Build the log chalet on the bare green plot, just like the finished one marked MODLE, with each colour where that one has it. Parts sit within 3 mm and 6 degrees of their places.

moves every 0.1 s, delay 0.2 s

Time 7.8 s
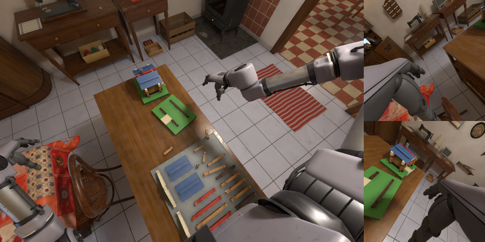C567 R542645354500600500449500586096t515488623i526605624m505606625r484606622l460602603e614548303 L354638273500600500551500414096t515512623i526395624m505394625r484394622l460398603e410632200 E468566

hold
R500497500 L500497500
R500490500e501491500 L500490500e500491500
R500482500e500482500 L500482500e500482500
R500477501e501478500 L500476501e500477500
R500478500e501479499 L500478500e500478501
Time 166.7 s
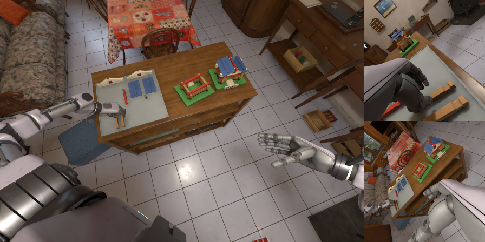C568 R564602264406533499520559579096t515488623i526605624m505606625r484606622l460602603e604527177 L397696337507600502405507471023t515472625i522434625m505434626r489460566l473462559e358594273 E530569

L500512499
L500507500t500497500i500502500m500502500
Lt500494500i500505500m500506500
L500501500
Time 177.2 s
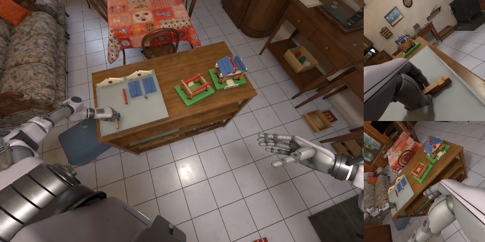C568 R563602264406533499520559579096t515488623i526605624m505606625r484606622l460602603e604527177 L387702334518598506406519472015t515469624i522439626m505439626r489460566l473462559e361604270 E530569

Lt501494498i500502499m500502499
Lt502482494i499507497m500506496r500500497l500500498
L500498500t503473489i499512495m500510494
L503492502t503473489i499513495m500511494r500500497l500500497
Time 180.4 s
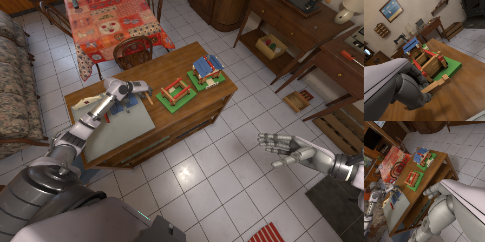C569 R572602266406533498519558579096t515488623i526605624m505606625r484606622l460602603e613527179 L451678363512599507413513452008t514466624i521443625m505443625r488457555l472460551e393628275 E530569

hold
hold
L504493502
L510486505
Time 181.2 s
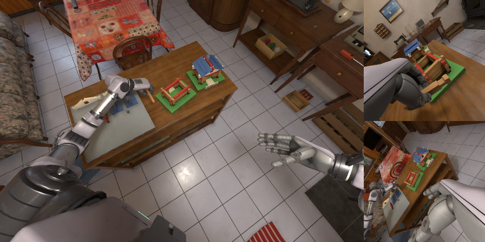C569 R568601268406533496517559579096t515488623i526605624m505606625r484606622l460602603e612526182 L450673365512599507415514449008t514466624i521443625m505443625r488457555l472460551e394629276 E530569

L553502528500494500500
L554503528501493501500
L552504528501493501500
L551504527501494501500
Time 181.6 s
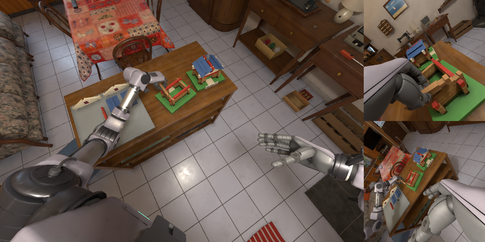C569 R568601268406533496517559579096t515488623i526605624m505606625r484606622l460602603e612526182 L471672377512599507419514443008t514466624i521443625m505443625r488457555l472460551e422636284 E530569

L547504525501495500500
L542506522501496500500
L527509515
L514509508
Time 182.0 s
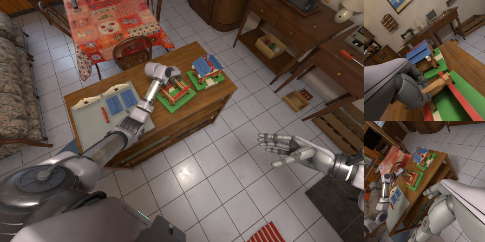C569 R568601268406533496517559579096t515488623i526605624m505606625r484606622l460602603e612526182 L495674390511599508425513435008t514466624i521443625m505443625r488457555l472460551e453627295 E530569

L504507503
hold
hold
hold
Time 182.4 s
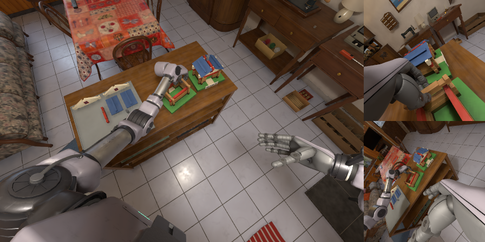C569 R568601268406533496517559579096t515488623i526605624m505606625r484606622l460602603e612526182 L501677393510599509426513434008t514466624i521443625m505443625r488457555l472460551e457624297 E530569

hold
hold
L499501500
hold
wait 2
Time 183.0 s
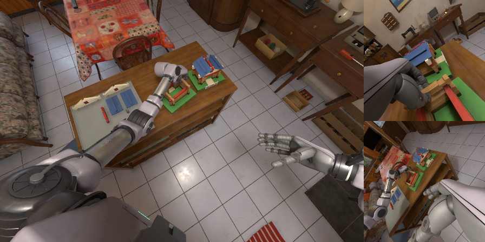C569 R568601268406533496517559579096t515488623i526605624m505606625r484606622l460602603e612526182 L501677393510599509426514434008t514466624i521443625m505443625r488457555l472460551e456624297 E530569

L500501500499500500500
L500503499498499500500
L500504500498499500500
L500506500
L500506500
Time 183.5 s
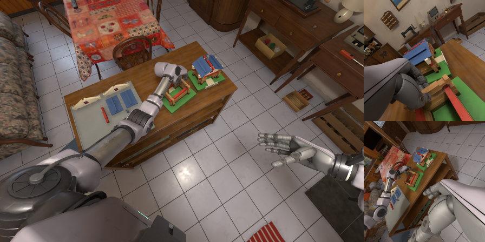C569 R568601268406533496517559579096t515488623i526605624m505606625r484606622l460602603e612526182 L501678393510599508426512433008t514466624i521443625m505443625r488457555l472460551e457624297 E530569

L500506499t504474489m500511495
L500505500
L500505500
L500505500
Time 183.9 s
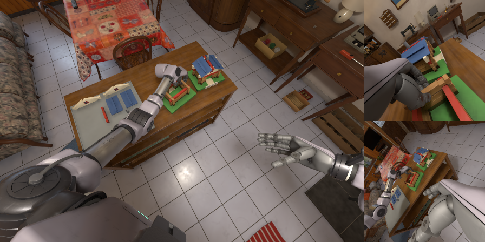C569 R568601268406533496517559579096t515488623i526605624m505606625r484606622l460602603e612526182 L501681393510599507426512433008t515466624i521443625m505442625r488457555l472460551e457623298 E530569

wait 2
Lt504475490
Lt502488496i499507498m500505498
Lt499500500i500499500m500501500
Lt500501500m500499500
Li500499500
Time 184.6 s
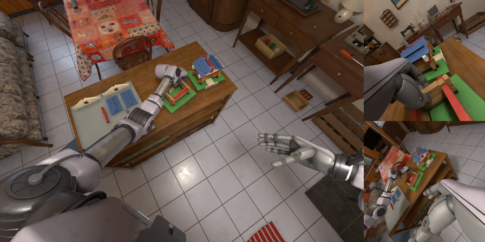C569 R568601268406533496517559579096t515488623i526605624m505606625r484606622l460602603e612526182 L501682393510599507426512433009t515467624i521442625m505442625r488457555l472460551e457623298 E530569

Lt500500499i500499500m500499500
Lt500501500i500499500m500498500
Lt500505500i501494500m500494500r500501501l500500501
L500499500r500501505l500501504
L500498500t501502500r500502508l501503505
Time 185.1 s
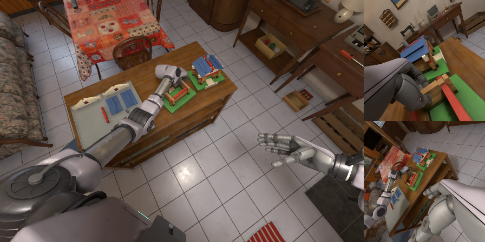C569 R568601268406533496517559579096t515488623i526605624m505606625r484606622l460602603e612526182 L501682393510599507426512433013t514468624i522440625m505440625r488457555l472460551e457623298 E530569

L500495500r500502507l501502506
L499488500m500499500r500501505l500501505
L495481500
L479478500500497500500t500500501r500500502
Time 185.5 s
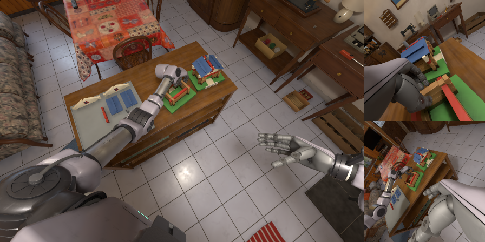C569 R568601268406533496517559579096t515488623i526605624m505606625r484606622l460602603e612526182 L501681393510599507426512433022t515472624i522435625m505435625r489459563l473463556e457623298 E530569

L462479500500493500500
L447489499500487499500
L440499500501481499500
L438506499501478500500
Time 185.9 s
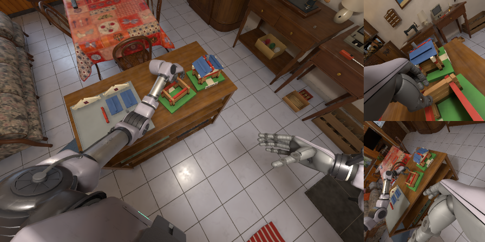C569 R568601268406533496517559579096t515488623i526605624m505606625r484606622l460602603e612526182 L489671393509599508432513428023t515472625i522434625m505434625r489460566l473463559e445630293 E530569

L436508499501477500500
L437509500501477499500
L439509500501477499500
L439508500501477500500
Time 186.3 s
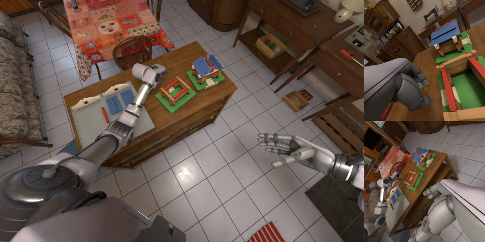C569 R568601268406533496517559579096t515488623i526605624m505606625r484606622l460602603e612526182 L461674392507599513460514410023t515472625i522434625m505434625r489460566l473463559e426636285 E530569

L438509500501477501500
L439508500501478501500
L437509499502477500500
L437509499502477501500
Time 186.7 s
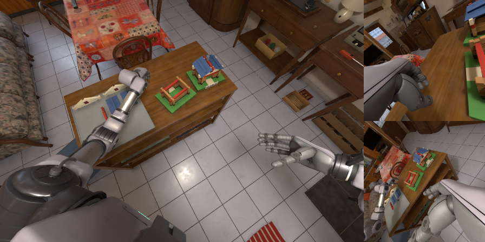C569 R568601268406533496517559579096t515488623i526605624m505606625r484606622l460602603e612526182 L433677392502599515493516401023t515472625i522434625m505434625r489460566l473463559e412635280 E530569

L439508500501477501500
L437508501501476501500
L439508500501477501500
L442509499501481501500
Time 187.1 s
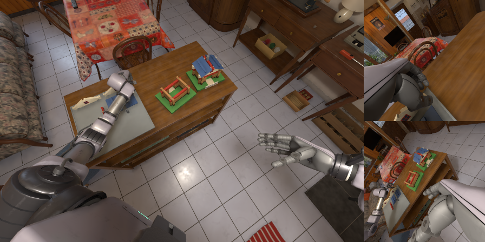C569 R568601268406533496517559579096t515488623i526605624m505606625r484606622l460602603e612526182 L405681392496598517527518405023t515472625i522434625m505434625r489460566l473463559e403632279 E530569

L449509500501487501500
L464509500500493501500
L480508500
L492506500500499500500
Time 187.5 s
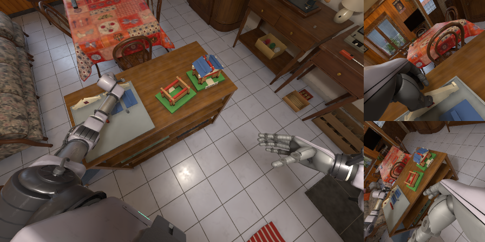C569 R568601268406533496517559579096t515488623i526605624m505606625r484606622l460602603e612526182 L383684391491598517549519415023t515472625i522434625m505434625r489460566l473463559e399629281 E530569

hold
hold
L500500500
L500501500
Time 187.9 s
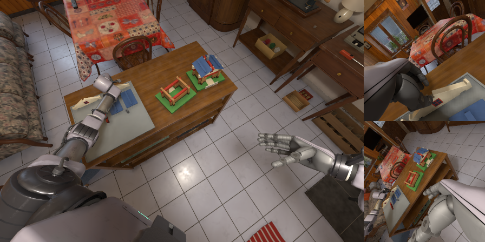C569 R568601268406533496517559579096t515488623i526605624m505606625r484606622l460602603e612526182 L378687391490598516551519416023t515472625i522434625m505434625r489460566l473463559e399628282 E530569

L500505500
L501510500
L501514500500501500500
L501516500
L500512500
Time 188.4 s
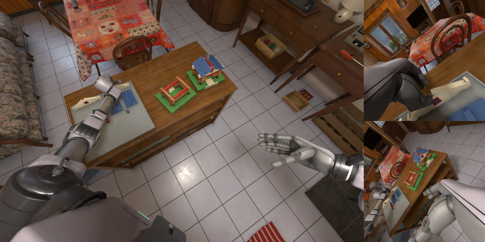C569 R568601268406533496517559579096t515488623i526605624m505606625r484606622l460602603e612526182 L378690391490598516550519416023t515472625i522434625m505434625r489460566l473463559e402629283 E530569

L500508500t500497500i500502500m500502500
L500503501t500494500i500505500m500505500
Lt500494500
L500500500t500494500i500505500m500505500
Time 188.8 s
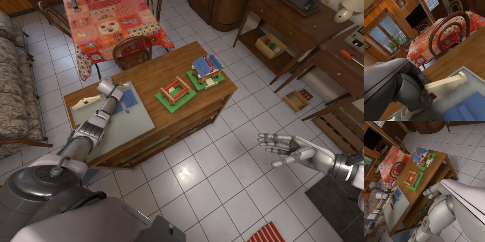C569 R568601268406533496517559579096t515488623i526605624m505606625r484606622l460602603e612526182 L378694391490598516550519415022t515471625i522435625m505434625r489460566l473463559e404629285 E530569

Lt500494500i500505500m500505500
Lt500497499i500501500m500501500
Lt501487495i500506497m500505497r500500499l500500499
Lt503477491i499511496m500509495r500500497l500500497
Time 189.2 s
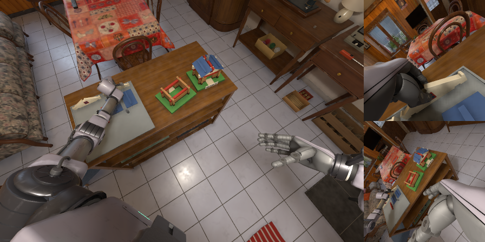C569 R568601268406533496517559579096t515488623i526605624m505606625r484606622l460602603e612526182 L378694392490598516550519415011t515466626i522440626m505440626r489460566l473463559e405629285 E530569

L500498500t503471487i499514494m500513493
L500488500m500512494r500500497l500500498
L501477500i499515494m500513494r500500497l500500498
L508464499500499500500t504473488l500500498
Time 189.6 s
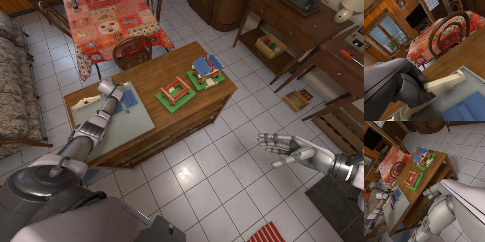C569 R568601268406533496517559579096t515488623i526605624m505606625r484606622l460602603e612526182 L378694391490598516550519415009t515464624i522440625m505440625r489460563l473463557e404629285 E530569

L519454497r500500497l500500498
L536457495499499500500
L551466492499498499500i499514495r500499497l500499498
L561480490499497499500
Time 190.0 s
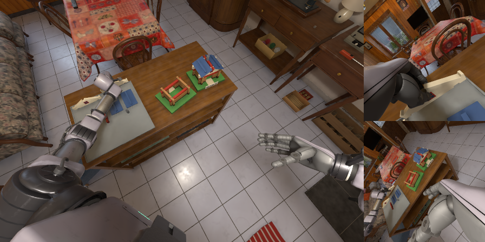C569 R568601268406533496517559579096t515488623i526605624m505606625r484606622l460602603e612526182 L382680391490598517551519416008t514464624i522441625m505440625r489460560l473463554e396628280 E530569

L565488490499496499500
L567493490498497499500r500499498l500499499
L567495490498497500500
L566495490499497500500
